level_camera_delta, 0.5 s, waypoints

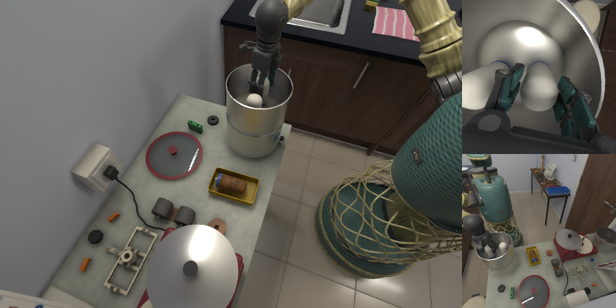R 108 560 638, 0 100 0, 60 -1 80, 58. Camera 805, 0 85 53, 100 0 0

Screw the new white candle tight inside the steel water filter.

R500500500500375500499
